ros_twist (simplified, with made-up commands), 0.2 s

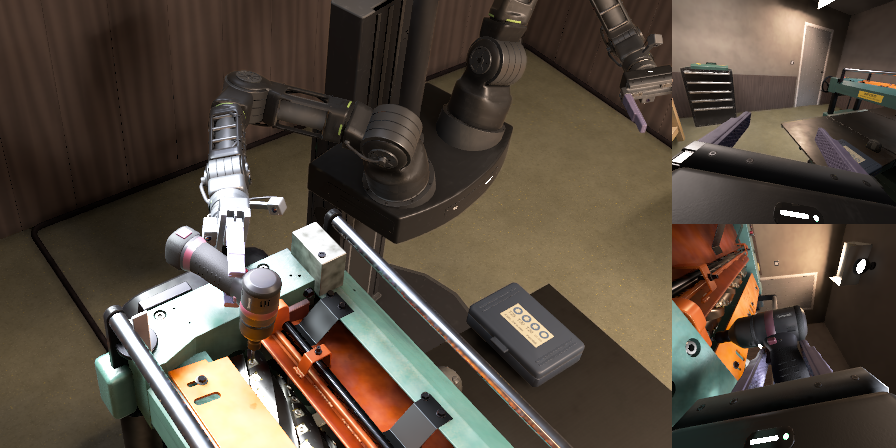R 195 -786 245, 73 -68 4, 6 12 99, 53. L 455 275 128, 76 -63 -14, -65 -75 -15, 110. Camera 858 -1438 1269, -43 58 -69, 76 64 7

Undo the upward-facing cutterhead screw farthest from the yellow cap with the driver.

right_twist: {linear: {x: -0.002, y: -0.001, z: -0.031}, angular: {x: 0.02, y: 0.21, z: -0.02}}
right_gripper: {position: 0.045}
left_twist: {linear: {x: -0.001, y: 0.003, z: 0.000}, angular: {x: 0.00, y: 0.00, z: 0.00}}
left_gripper: {position: 0.110}
